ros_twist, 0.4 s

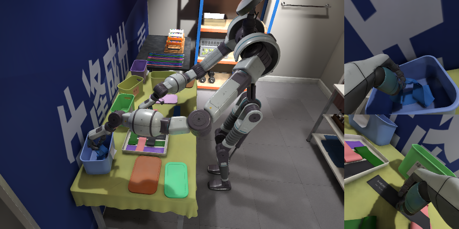R 678 81 22, 1 0 -100, 96 27 1, 18, tips 21 37 154, 30 76 155, 6 77 155. L 883 500 127, 12 0 -99, -92 -38 -11, 0, tips 25 -57 151, 32 -74 154, 6 -67 152. Base. Camera 384 1386 1125, 6 -78 -63, -100 -9 2

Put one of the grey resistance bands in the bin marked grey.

right_twist: {linear: {x: 0.000, y: 0.000, z: 0.000}, angular: {x: 0.00, y: 0.00, z: 0.00}}
right_gripper: {position: 0.000}
right_thumb: {thumb_x: 0.015, thumb_y: 0.098, thumb_z: -0.053}
right_index: {index_x: -0.002, index_y: -0.068, index_z: -0.036}
right_middle: {middle_x: 0.002, middle_y: -0.035, middle_z: -0.017}
left_twist: {linear: {x: 0.000, y: -0.001, z: -0.016}, angular: {x: 0.00, y: 0.01, z: 0.00}}
left_gripper: {position: 0.028}
left_thumb: {thumb_x: -0.011, thumb_y: 0.096, thumb_z: 0.028}
left_index: {index_x: 0.000, index_y: -0.057, index_z: 0.019}
left_middle: {middle_x: -0.001, middle_y: -0.036, middle_z: 0.010}
cmd_vel: {linear: {x: 0.000, y: 0.000}, angular: {z: 0.000}}
